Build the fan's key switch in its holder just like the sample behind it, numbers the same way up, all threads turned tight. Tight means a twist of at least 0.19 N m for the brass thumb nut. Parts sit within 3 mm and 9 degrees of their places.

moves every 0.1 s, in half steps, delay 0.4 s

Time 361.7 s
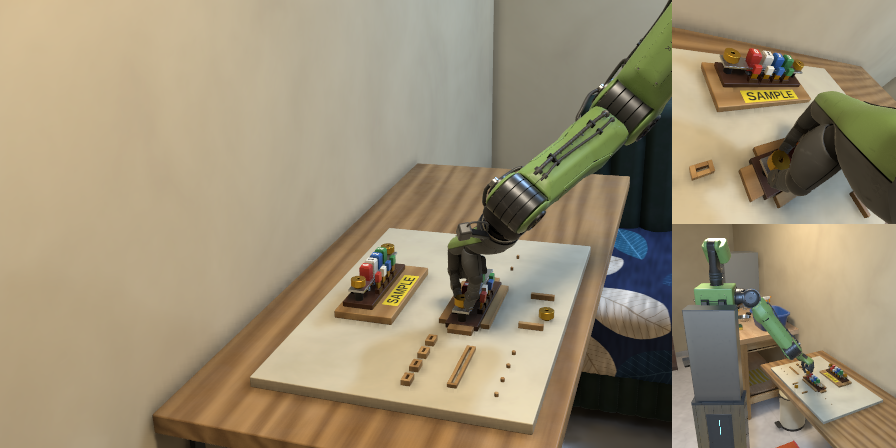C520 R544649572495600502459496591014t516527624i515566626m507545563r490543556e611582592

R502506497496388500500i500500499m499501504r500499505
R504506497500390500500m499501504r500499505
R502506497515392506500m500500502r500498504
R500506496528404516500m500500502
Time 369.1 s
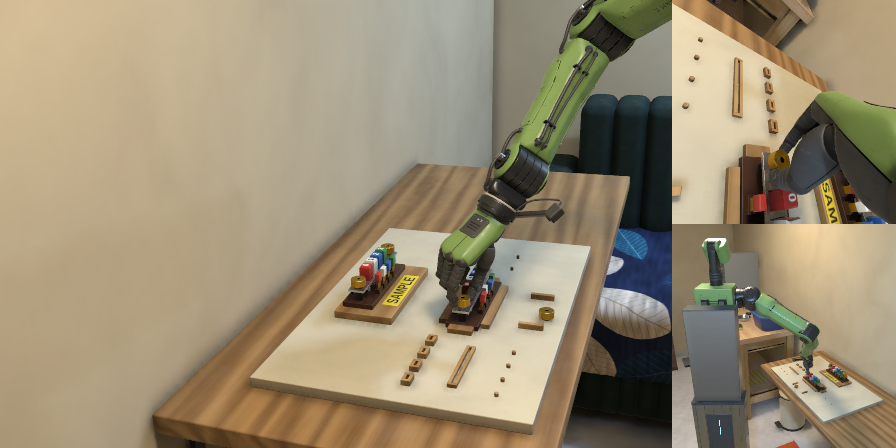C520 R544650572486598512421496438010t515529624i515564625m507544572r490540564e608553616

R496504500474576485500m500500497r500501497
R497504498484590491500t502507498i501493498
R497504496495594497500t502508498i501492498m500501498
R499504497500594500500t502510498i501492498r500501499
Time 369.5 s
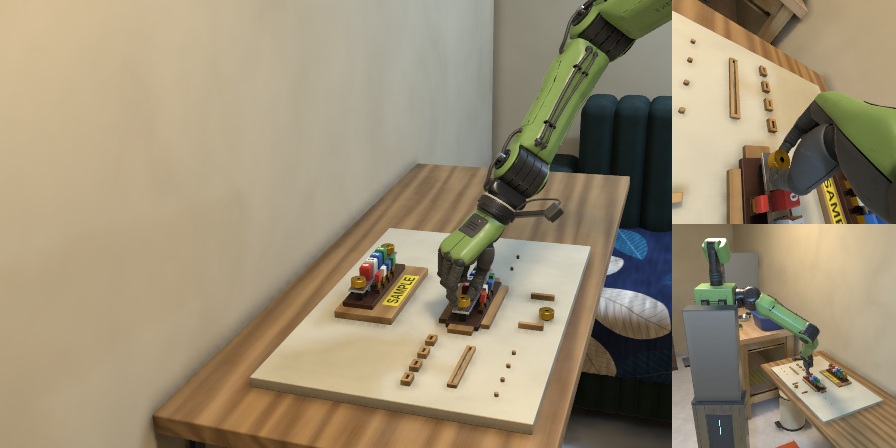C520 R544650572490599508416496447010t514529624i515564625m507544568r490540561e608553616

R499504497503592499500t503511497i501491497m500501498r500501499
R501504498503592499500t503513497i501489497r500501498
R501504498502594501500t504514496i502488496
R502504497501594503500t504515496i502487496r500501499
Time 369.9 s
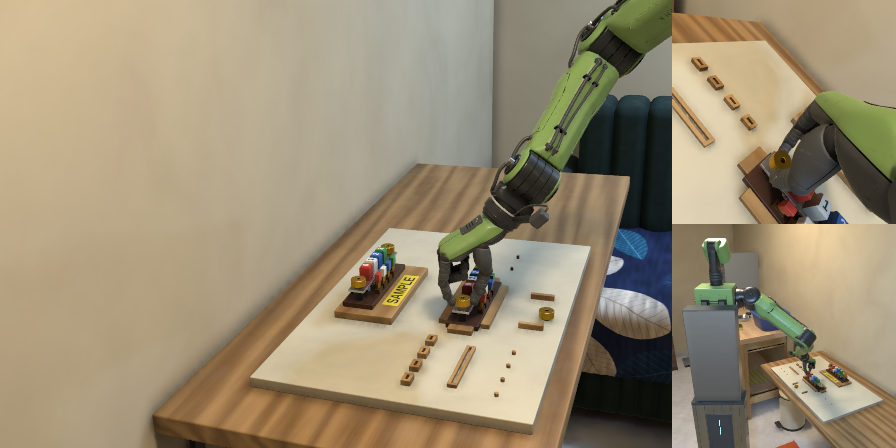C520 R544650572498600501400498510009t514529624i516563625m507544565r490541558e611560613

R505504496497592510500
R506504497495590518500m500500499
R505504496495570518500
R502504497499534511500
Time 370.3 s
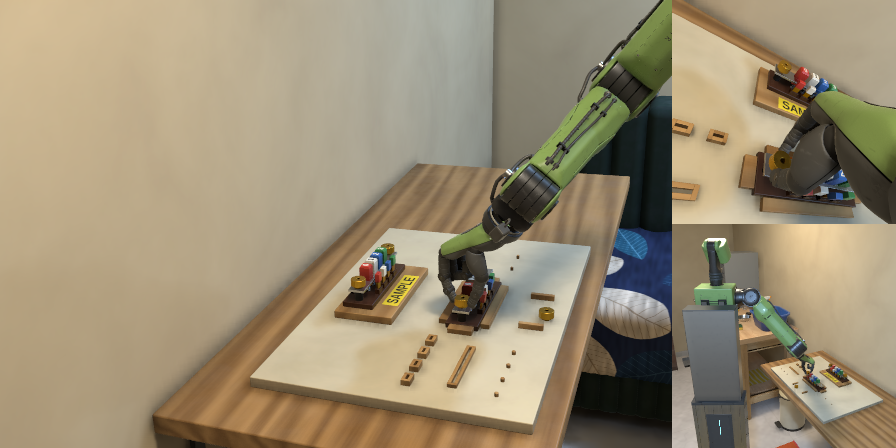C520 R544650572499600502430498571009t514530624i516563625m507545563r490542556e614575602

Rt503512497i502488496
Rt503510497i501489497
Rt502506498i500494498
Rt502506499m499500501r500500501
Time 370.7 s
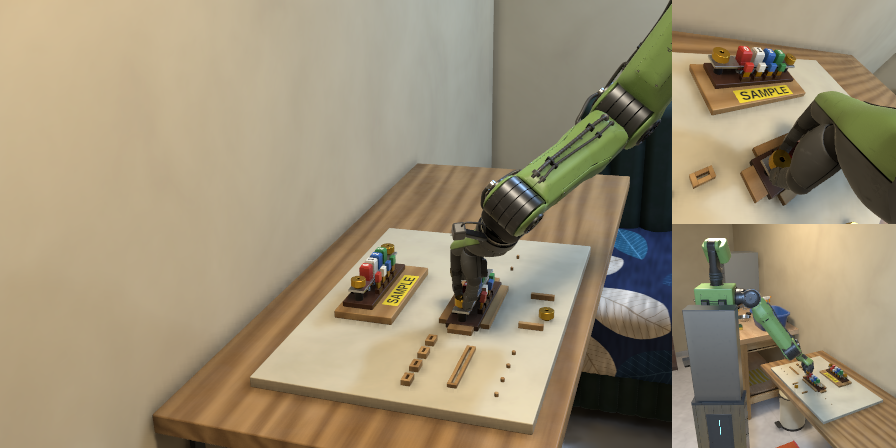C520 R544650571489599502479496598009t515531624i515564625m507545563r490543556e611583590

R503504495m499500502r500499501
hold
R503502495i501494499r500499501
hold
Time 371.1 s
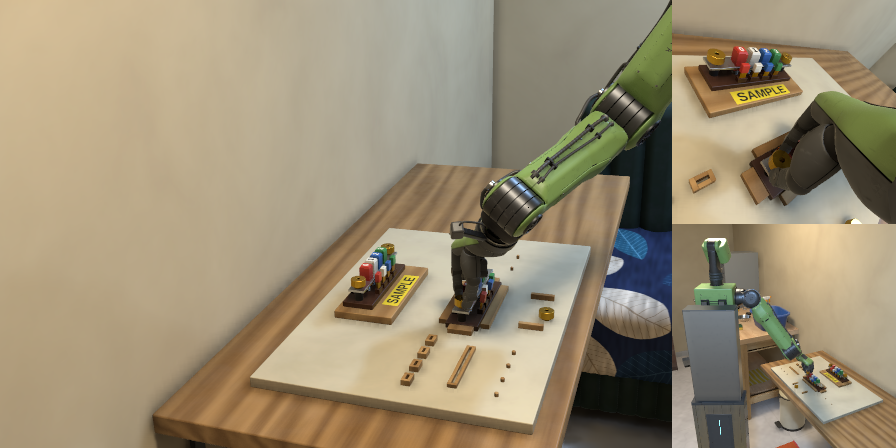C520 R544650572489599502480496598010t515530624i515563625m507545563r490543556e611583589

hold
hold
Rt501505499i500495499m500500501
R500504496502492497500t500502500i500498500m500500501
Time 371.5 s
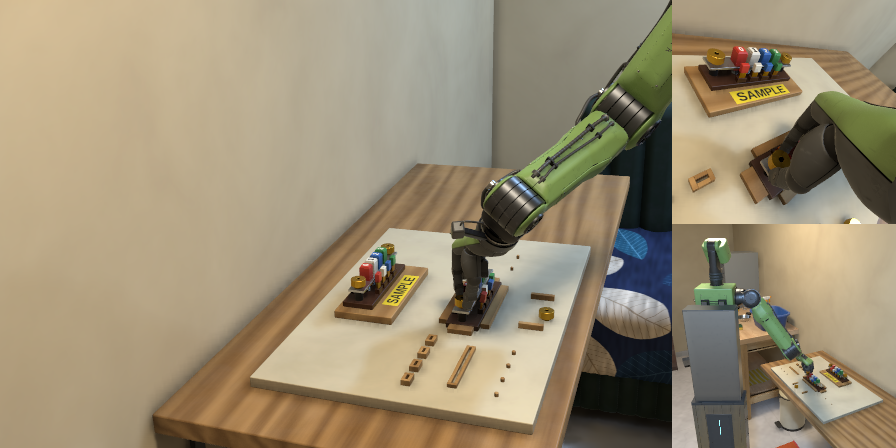C520 R544650571489599502480496598010t515530625i515564625m506545564r490542557e611583590

R498504495503456486500t500499500i500501500m500500499
R497506496506416481500t500498500i500502500m500500499
R497506498506396485500t500496500i500503500
R499506497504390493500t499496500i500504500
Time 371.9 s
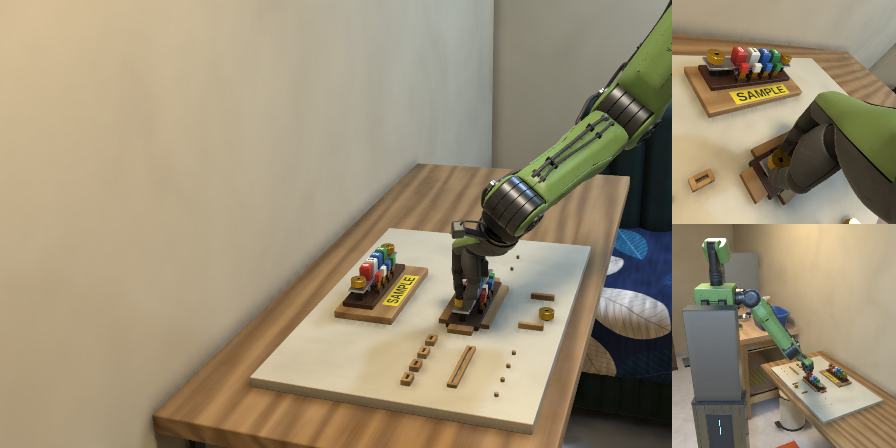C520 R544650571489599502479496598010t516530625i515564626m506545564r490542558e611583590

R502506497501388498500t500496500m500501503r500499504
R502506497498386499500t500498499m500500505r500499505
R502506497497386501500i500500499m500500506r500499506
R504506497499388502500r500499505
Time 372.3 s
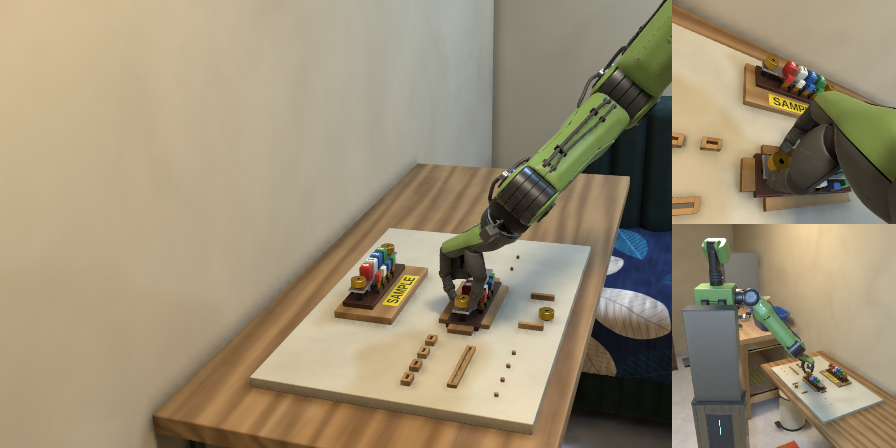C520 R544649572499600503426497568015t516526625i515567626m506545564r490542558e613577599

R505506496515394506500
R503504495528402516500m500500502
R500504496520440513500m500500502
R497506498508478507500m500500502
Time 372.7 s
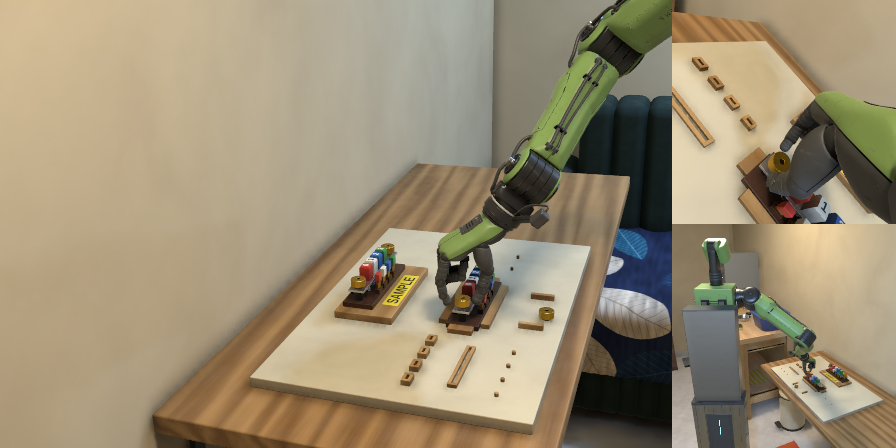C520 R544650571497600502400498490018t516524624i515570625m506545569r490541563e611560613

R497506498m500500502
hold
Rt500503500i500497500m500499502
hold
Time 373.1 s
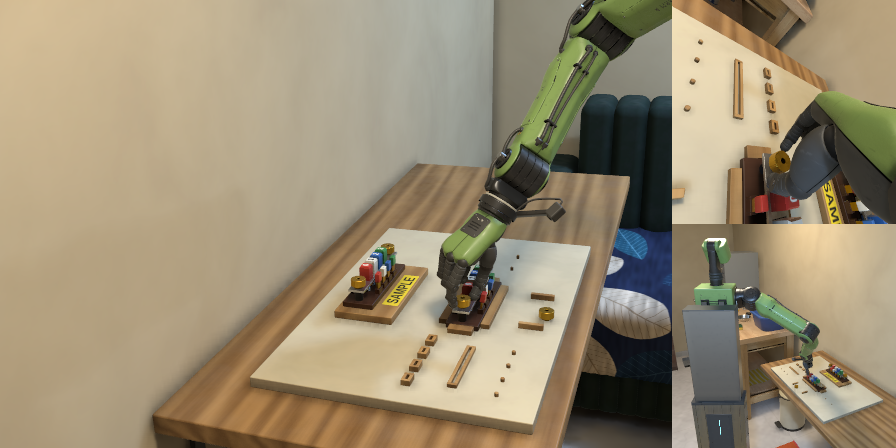C520 R544650571486598511422496438018t515524624i515570625m506544571r490540566e608553616

Rt500503500i500496500
Rt500503500i500496500
R497506498500500500500
Rt499503500i500496500
Rt499503500i499501500
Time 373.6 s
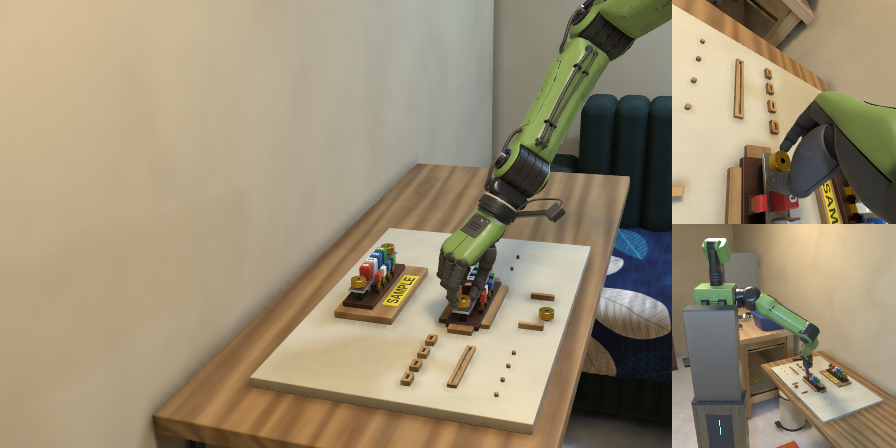C520 R544650571486598512422496438014t516526624i515568625m506543574r490540566e608553616

Rt500501500i500497499
Rt501507499i501492498m500500498r500500498
Rt501512497i502486496m500500497r500500497
Rt501512496m500500497
Rt501513496i502486496m500500497r500500497
R497504498498506499500m500500497r500500497
R496504500485536489500m500500497
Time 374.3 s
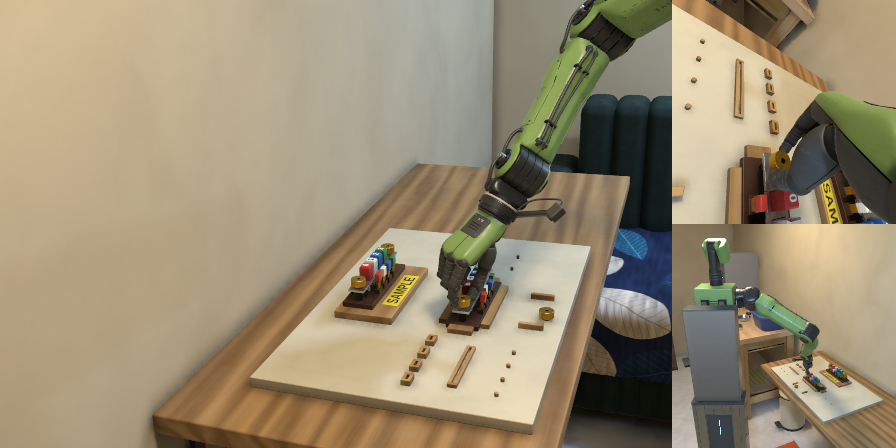C520 R544650571486598512422496438010t515529624i515565625m506543574r490540565e608553616

R495504502474566485500m500500497r500501497
R495504502479584488500
R498504499490590494500m500500497r500501497
R499504497497594498500t501511497i501489497m500500497
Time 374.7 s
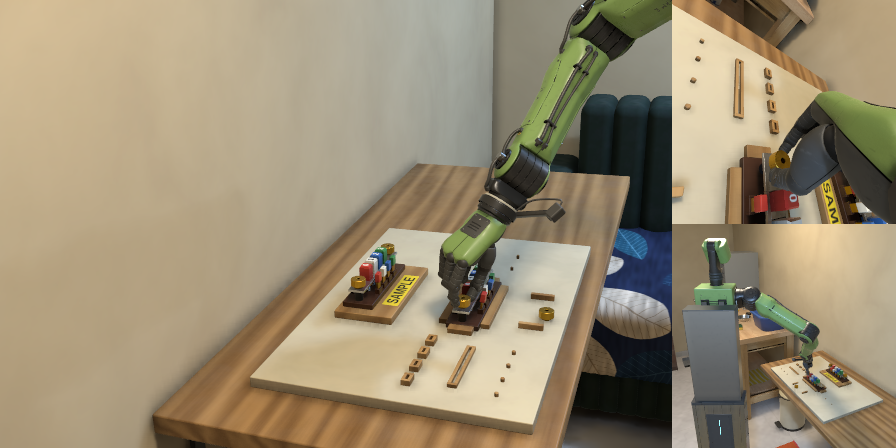C520 R544650571487598511421496439009t515530624i515564625m506544570r490540561e608553616

R499504497502594501500t501509498i501490498m500500497r500501498
R501504498503594499500t502511497i502489497m500501498
R502504497503592499500t502513496i502487496r500501499
R504504497501592503500t502514496m500501499r500501499
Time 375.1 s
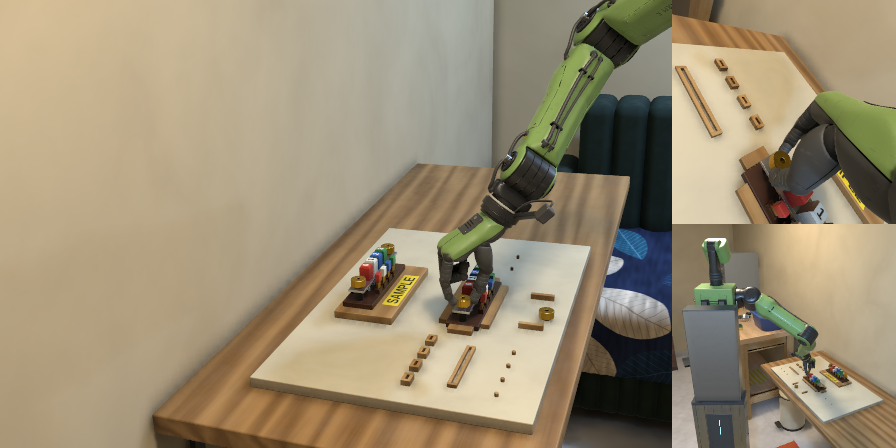C520 R544650571498600501400498492009t515530624i515564625m507544566r490541558e610557614

R504504497499592506500
R505504496495592513500
R507504495494584519500
R505504496497552514500
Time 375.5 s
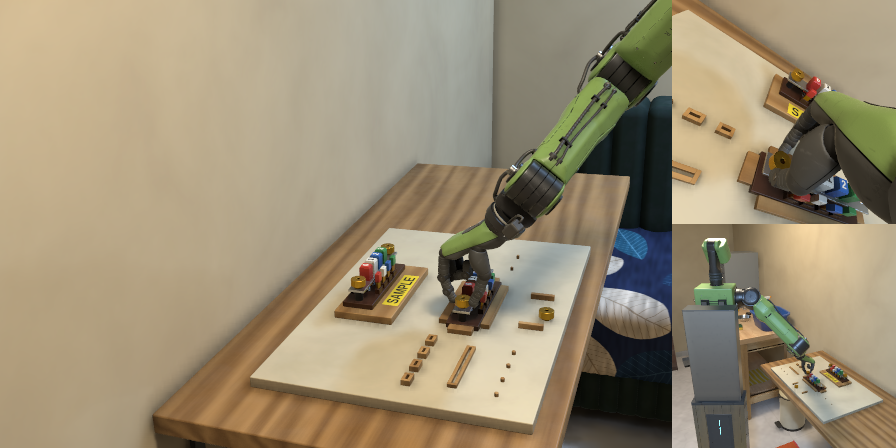C520 R544650571499600502418498558010t515529624i515563625m507544563r490542556e614573604

hold
R502504497500502500500
R502504497500500500500
hold
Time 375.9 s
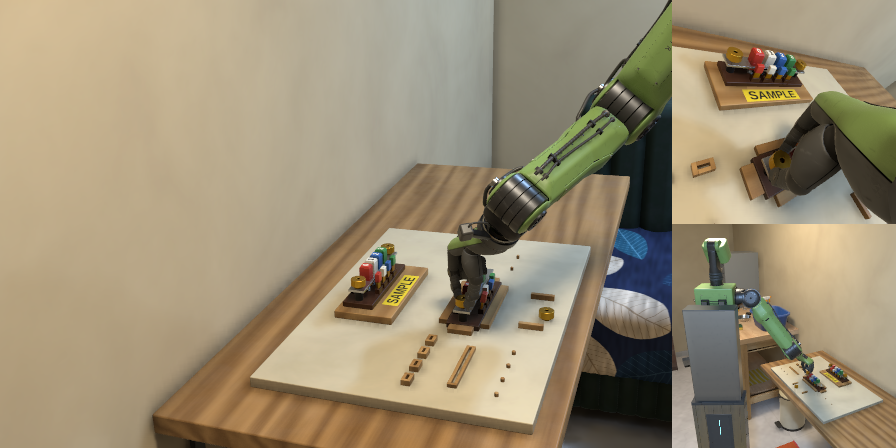C520 R544650571491600501472496596009t515530624i515564625m507545563r490543555e611583591

Rt501510497i502490497
Rt500503499i500496499
R500504496501490498500t500499500i500501500
R497504496502454488500t500498500i500502500
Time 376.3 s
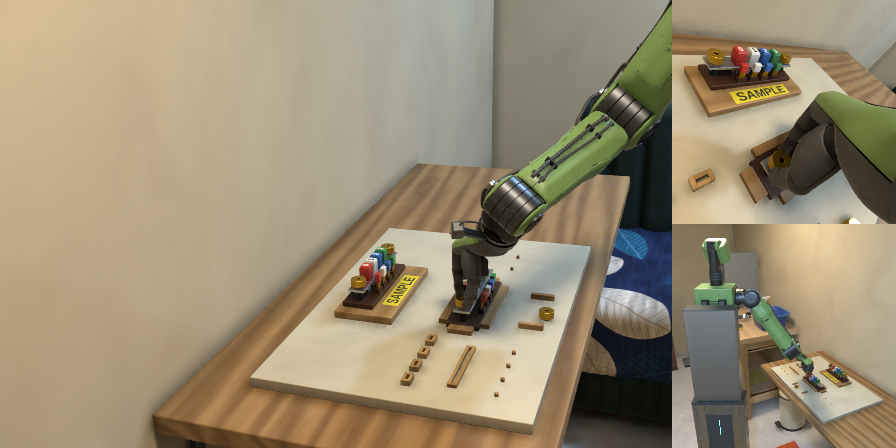C520 R544650571489599502480496598009t516530624i515564625m507545563r490543555e611583589

R496506495506416481500t500497500i500503500
R497506498507396483500t500496500i500503500
R499506497504390493500
R502506497501388498500i500502500m500499503r500499503
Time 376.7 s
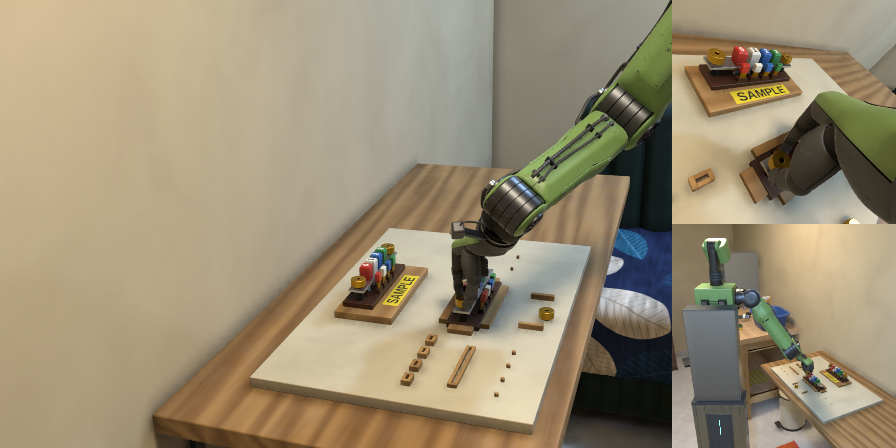C520 R544650571490599502477496597011t516529624i515565625m507545563r490543555e611583590

R502506497498388499500
R502506497497388501500m500499505r500499505
R504506497499388502500t499500500m500500506r500499505
R505506496515392506500m500500506r500499505
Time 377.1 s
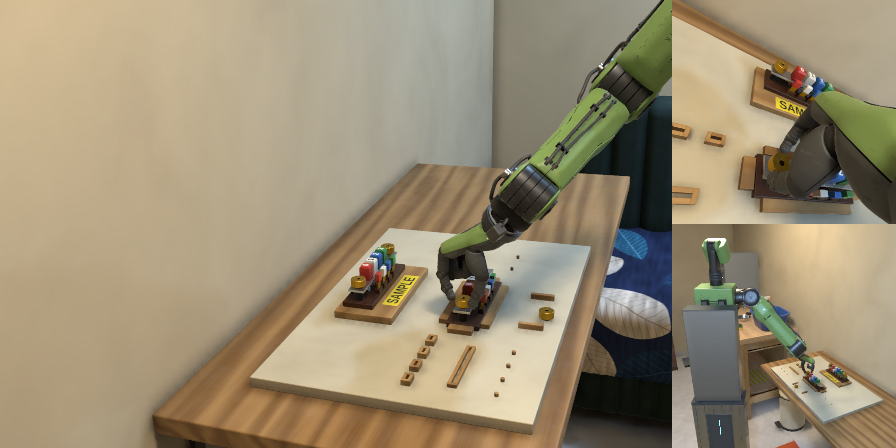C520 R544650572499600503420497559017t516525624i515568625m507545563r490543555e613573603

R503504495528402516500m500500505r500499504
R500504496520440513500m500500502r500499503
Rm499500502
R497506498502498501500r500500502
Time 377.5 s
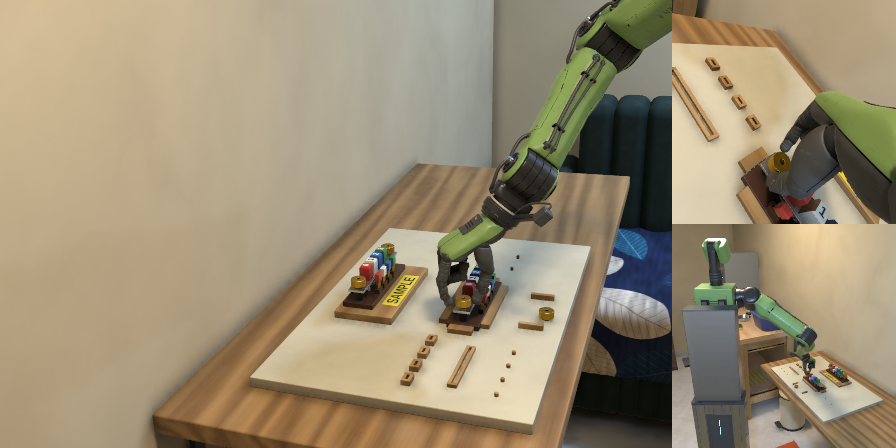C520 R544650571497600502402497481017t516524624i515569625m507544568r490541561e610556615

R496506500500500500500m500500502r500500501
hold
hold
hold
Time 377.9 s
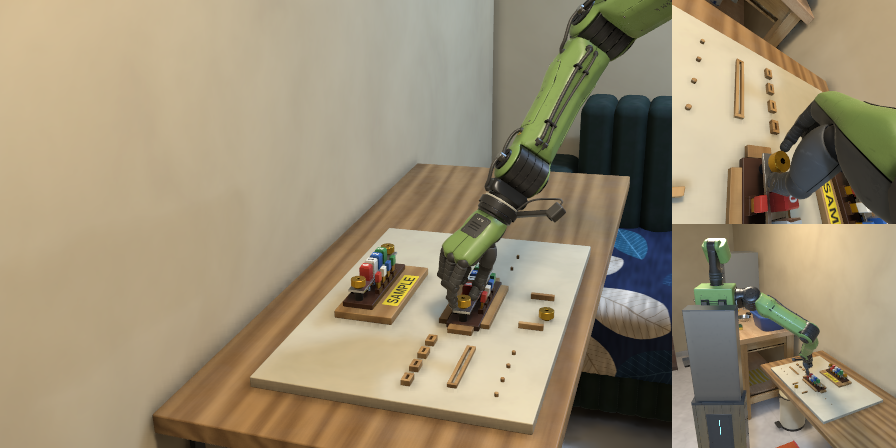C520 R544650571486598511422496438017t515524624i515569625m507543572r490540565e608553616

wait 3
R495506497
hold
R497506498
hold
Rt500504500i500495500
hold
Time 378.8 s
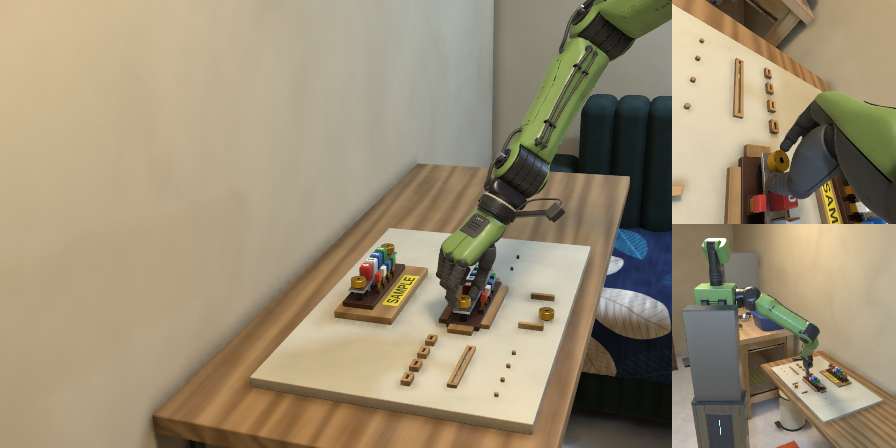C520 R544650572486598511422496438017t515524624i515569625m507543574r490540566e608553616

Ri500495500
Rt500503500i500495500
Rt500498500i500497500
Rt500504499i500495498m500500499
Rt501510498i502490497m500500497r500500497
Rt501514496i502486495
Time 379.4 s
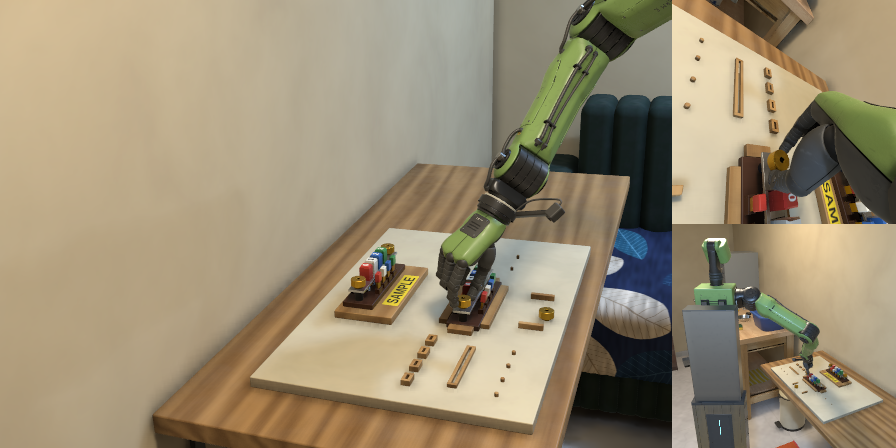C520 R544650572486598511422496438011t515528624i515565626m507543574r490540566e608553616

Rm500500497r500500497
Rt501513497i502486496m500500497r500500497
R497504498493518496500m500500497
R496504500480552487500m500500497r500500497
R496504500474578485500m500500497r500501497
R496504500483588490500
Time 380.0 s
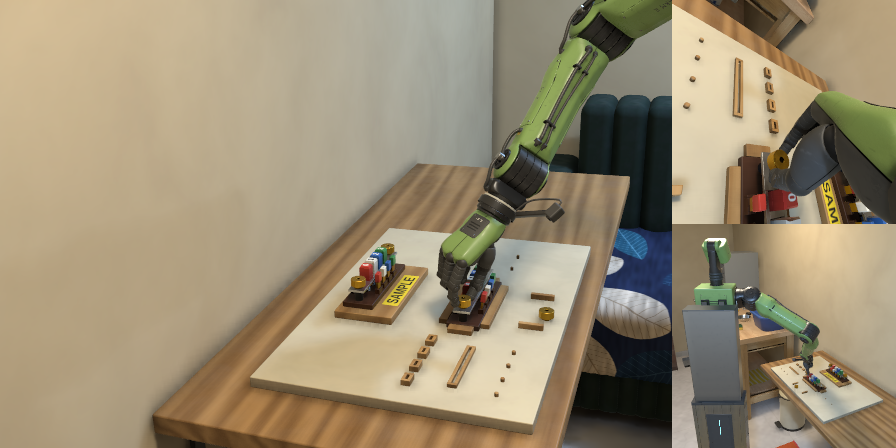C520 R544650572486598511422496438009t515529624i515563625m507544571r490540563e608553616

R497504498493592496500m500500497r500501497
R499504497500594500500
R499504497503594499500t504513496m500500497r500501498
R500506496503592499500
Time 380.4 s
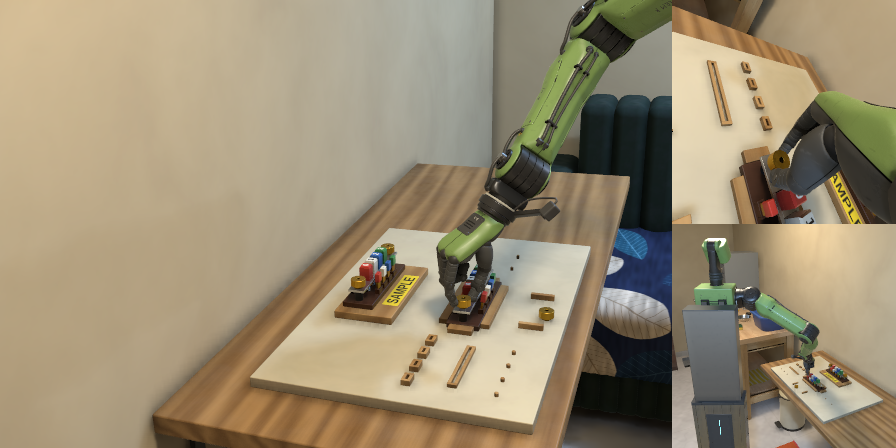C520 R544650572496600503406497467009t514530624i515563625m507544568r490540559e609554616

R500506496502592501500
R500504496501594503500t505514496m500501499r500501499
R503504495497592510500
R505504496495590518500
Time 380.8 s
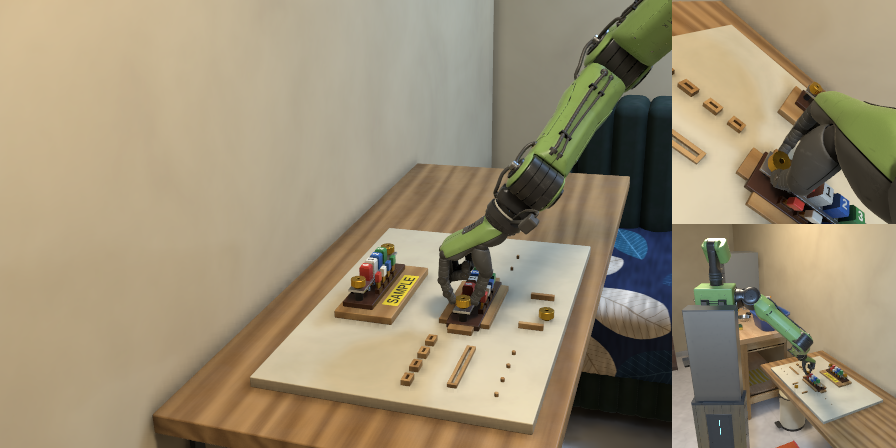C520 R544650572499600502406498535009t513529624i515562625m507544564r490542557e613567609

R503504495495568518500
R500504496499534511500
R500504496
hold
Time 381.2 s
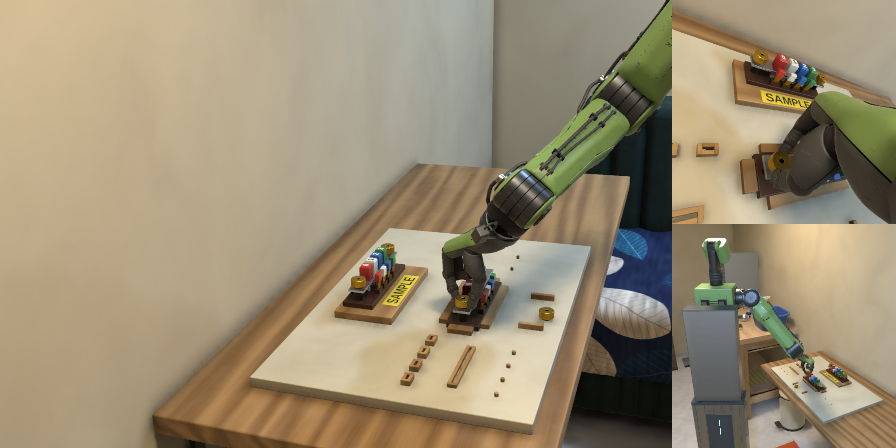C520 R544650572497600502450497587009t513529624i515563625m507545563r490543555e612580595

Rt504508498i501491497
Rt504504499i501494498r500500501
R500504496500500500500m500500501
R501504494m500500502r500499502
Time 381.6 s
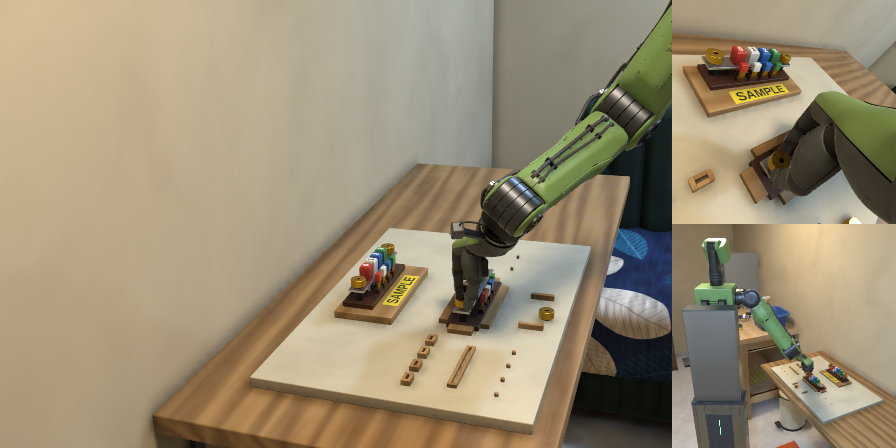C520 R545650572489599502480496598009t514530624i515563625m507545563r490543555e611583589

Rt501505499
hold
hold
R501504494500498500500t500502499i500497499
R500504496501490498500t501500500i500499500
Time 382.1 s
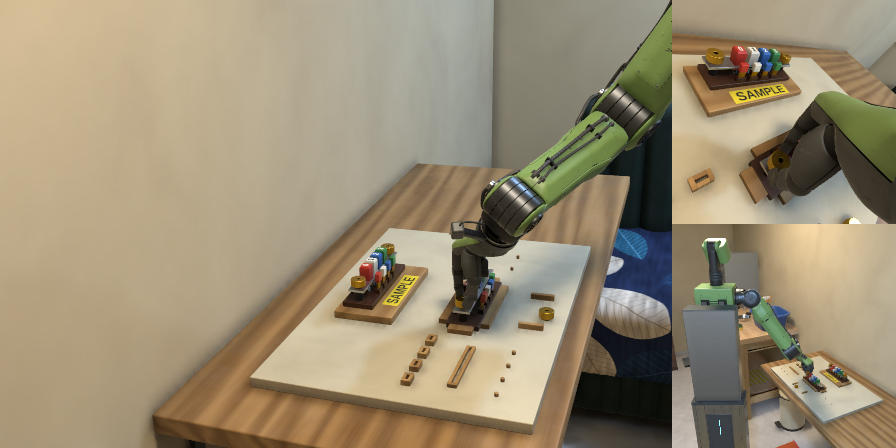C520 R545650571489599502480496598010t517529624i515564625m507545564r490542557e611583589

R497504496504456489500t500498500i500501500
R497504498507418479500t500497500i500502500
R497506498507396483500t500496500i501503500
R499508497504390493500i500502500
R502506497499388497500
R504506497497388501500t499500500i499501500m500499504r500499504
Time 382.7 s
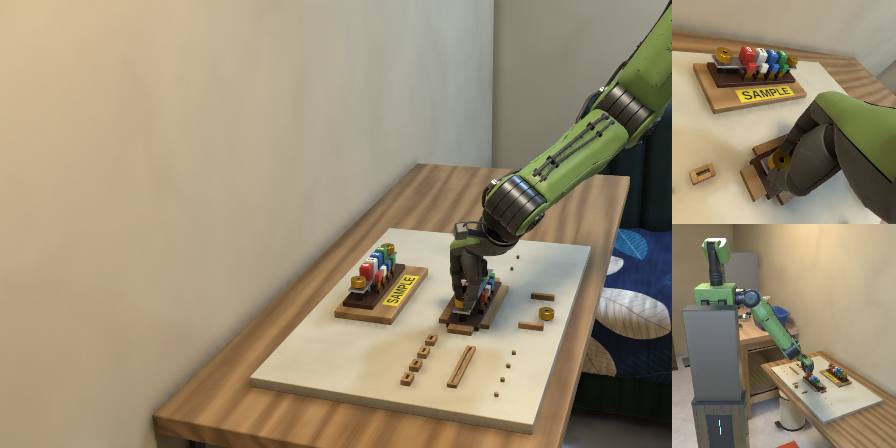C520 R544650571493600501466496594011t517529624i515565626m507545564r490542557e611582592

R504506497497388501500t499500501m499499507r500499505
R504506497501388503500i500501500m499499507r500499506
R502504497515392506500i500501500m500500505r500499505
R502504497526402515500t499499500m500500502
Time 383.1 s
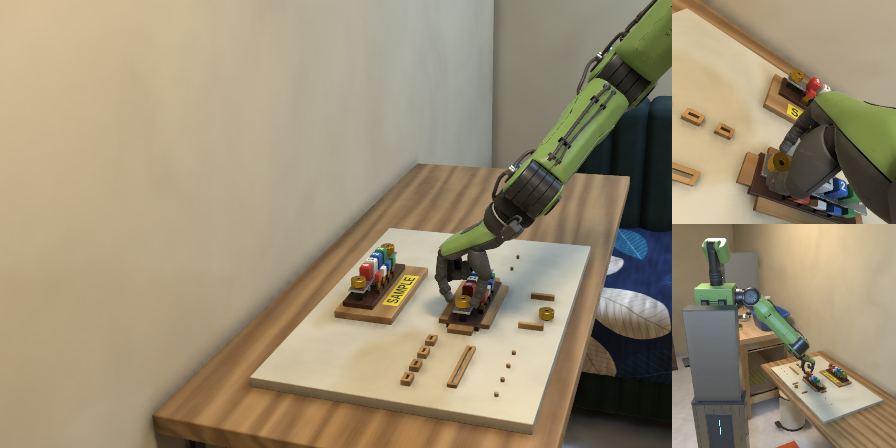C520 R544650572499600503409498542016t517525624i515568626m507545564r490542557e613569607

R500504496520440513500m500500502
R498506499509478505500r500500501
hold
hold
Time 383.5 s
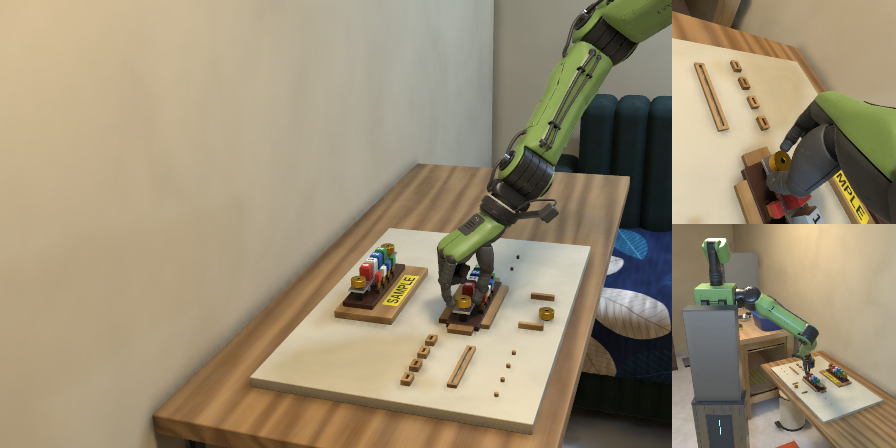C520 R544650571494600505408497461017t516525625i515569626m506543572r490541564e609554616

hold
hold
hold
R496506500
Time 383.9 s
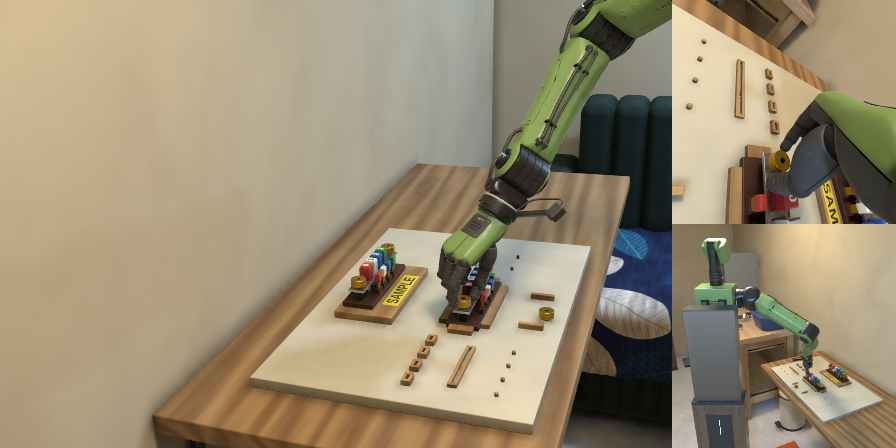C520 R544650571486598511422496437018t515524625i515570626m506543573r490540566e608553616

hold
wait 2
R495506497500500500500t500506500i500494500
hold
R497506496i500494500
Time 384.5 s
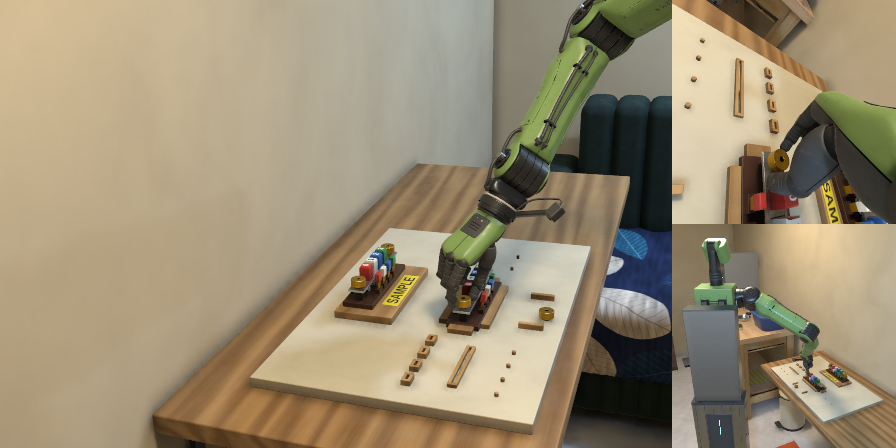C520 R544650572486598511422496438018t515524625i515570626m506543573r490540566e608553616

Rt500505500i500498500
Rt500502499i500496499
Rt501507498i502490497m500500499r500500499
Rt501512496i502485495m500500497r500500497
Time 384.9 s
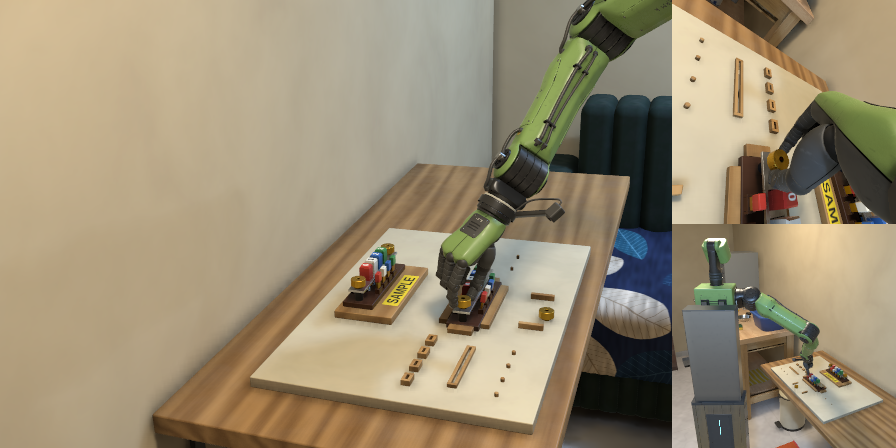C520 R544650572486598511422496438011t515529625i515566626m506543574r490540566e608553616

R497506498t502513496i503484495
Rm500500497r500500497
Rt502513496m500500497r500500497
R497506498493520496500m500500497
R494504499479552488500m500500497r500500497
R494504499474578485500t502510497i501487496m500500497r500501497
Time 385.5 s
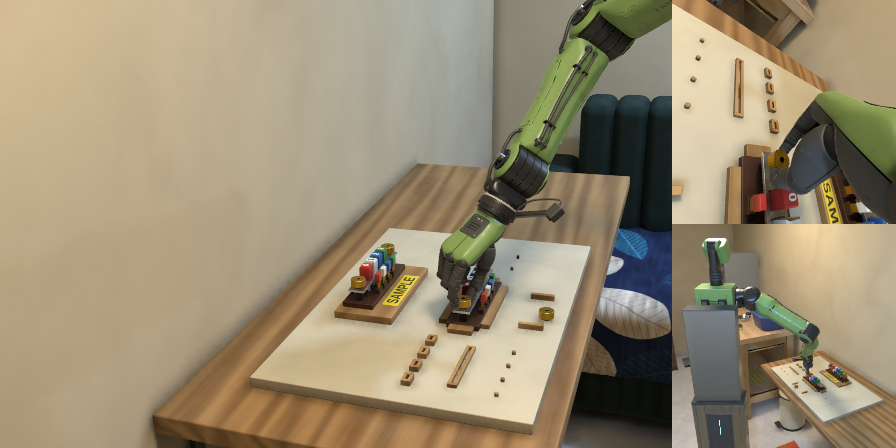C520 R544650572486598511422496438008t515530624i515564625m506543571r490540563e608553616

R495504497483588490500t502512497i501486496m500500497
R497504496493592496500t503513497m500500497r500501498
R498504495500594500500t503514496m500501498r500501498
R498504495503594499500t503515496m500501498
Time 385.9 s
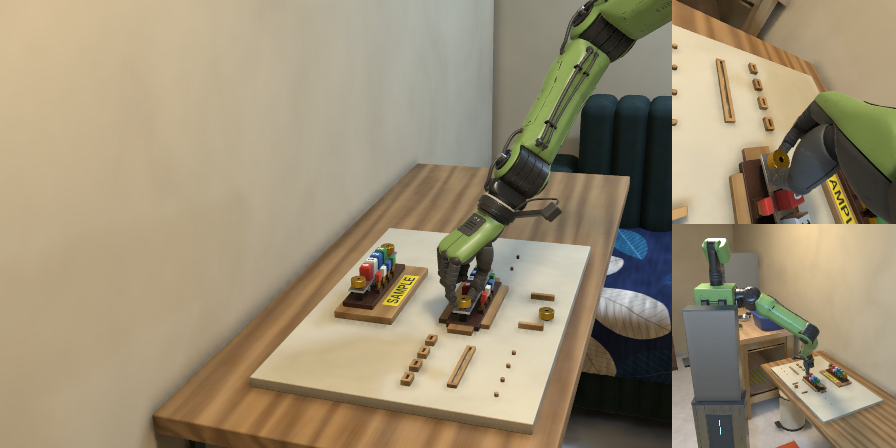C520 R544650572494600505409496460008t515530624i516564625m507543567r490540560e608553616

R498506495503594499500
R500506496502592501500m500501499r500501499
R500504496501592503500
R500504496497592510500
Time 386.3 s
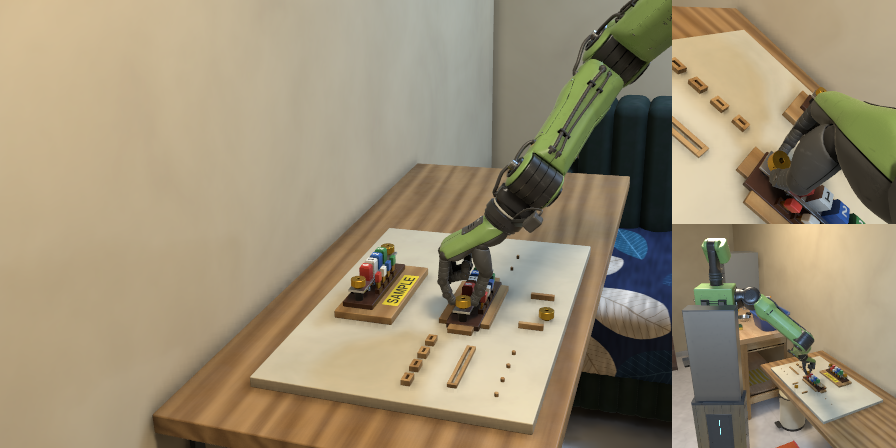C520 R544650572498600502404498527009t514529624i515563625m507544564r490542557e613563611

R503504495495590518500
R503506495495570518500
R500506496499536511500t505514496
hold
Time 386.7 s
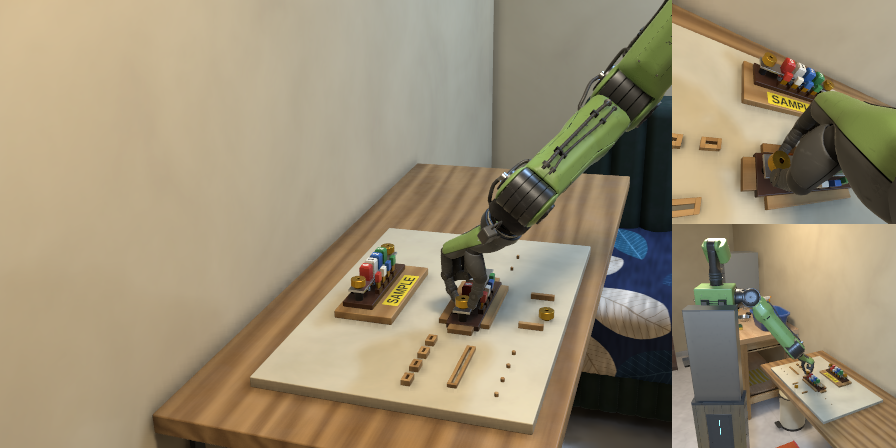C520 R544650572498600502443497582009t514530624i515563625m507545563r490543556e613578598

R498506495500500500500
hold
Rt501507498i501493498
R496504495500496500500t499500500i500499500
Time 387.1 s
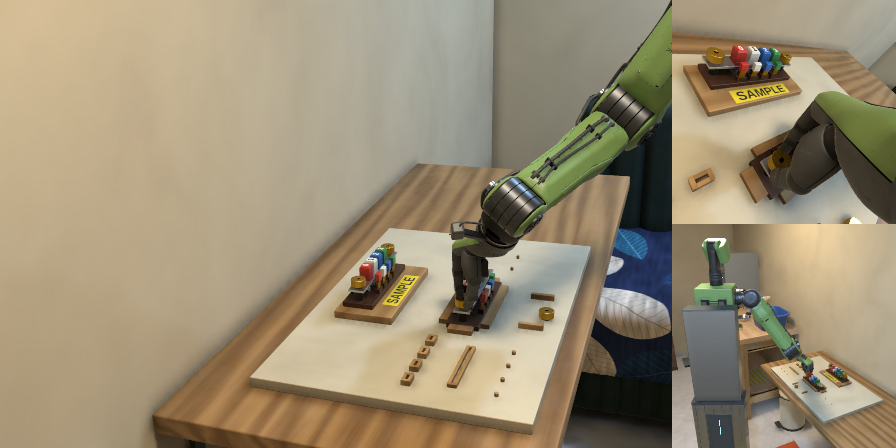C520 R545650571489599502481496598009t514530624i515563626m507545563r490543556e611583589

R496504495501474494500t500498500i500501500
R495506497505434482500t500497500i500502500
R497506498506404481500t501496500i500504500
R499506497507390488500t500496500i500505500m500500502r500499502
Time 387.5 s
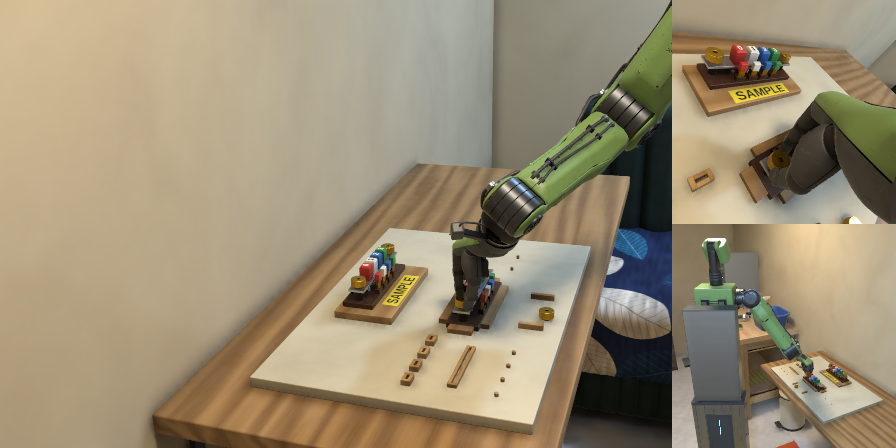C520 R545650571490599502480496598010t515530624i515564626m507545563r490543556e611584589

R501506498502388497500t500496500i500503500m500499507r500498506
R502506497498388499500m500498507r500497507
R502506497497388501500t500499500m500499507r500498506
R504506497497386501500t500501500m500499504r500500505
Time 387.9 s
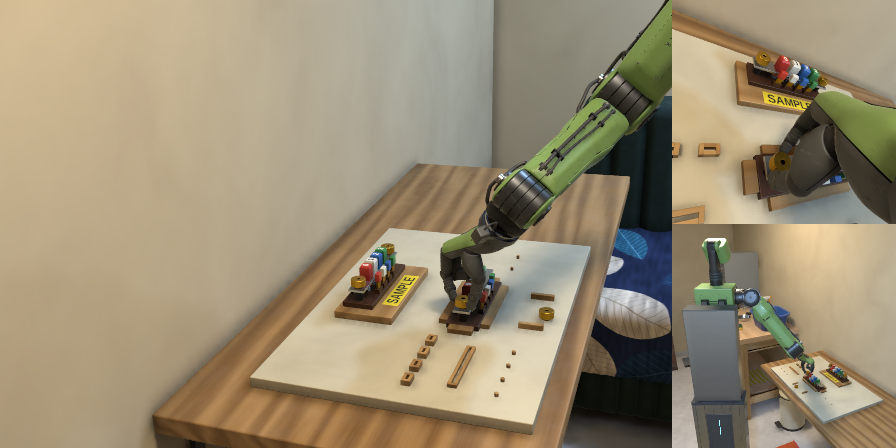C520 R544650572499600503434497575016t515526624i515567626m507545563r490543556e612579596

R504506497507390504500m500500502
R503504495525394512500m500500502r500500502
R500504496526420515500
R499504497513460510500m499500502
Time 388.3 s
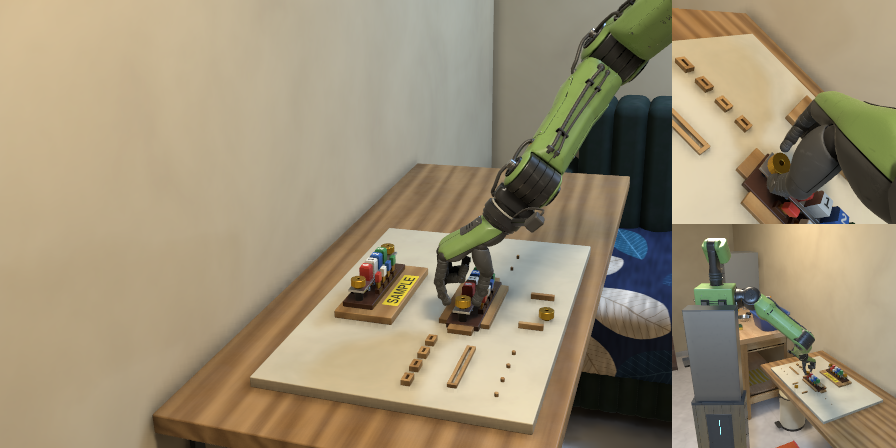C520 R543650571498600502400498502018t515523624i515570626m507543571r490540563e612562612

Rm499501501
R497506498500500500500
hold
Rt500505500i500494500
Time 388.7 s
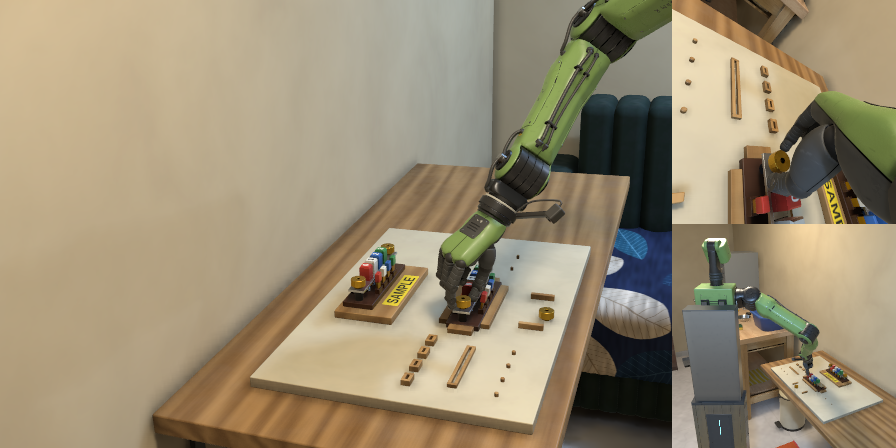C520 R544650571486598511421496439017t515524624i515570626m507543573r490540566e609554616

hold
Ri500493499
Rt500499500i500493500
Rt500503499i500495499
Rt501509498i502490497m500500498r500500498
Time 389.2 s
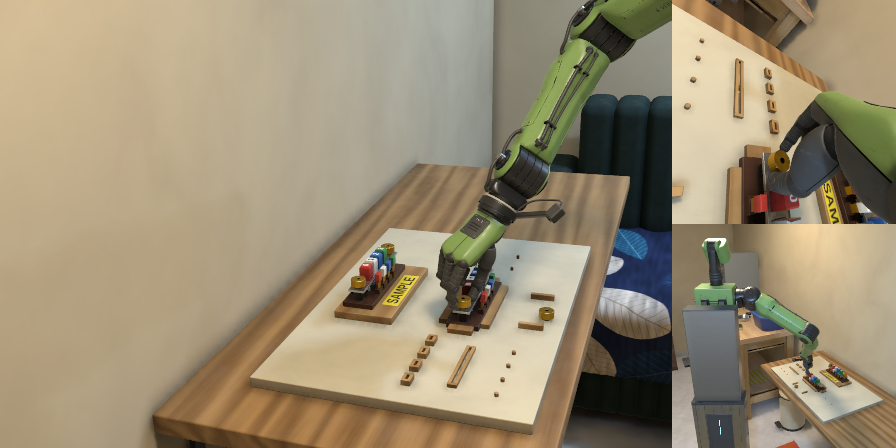C520 R544650571486598511422496438014t515526624i515567626m506544574r490540566e608553616

Rt501515496i502486495m500500497r500500497
Rt501515496i502486495
Rt501515496i502486495m500500497r500500497
Rm500500497r500500497
R497504498493518496500m500500497
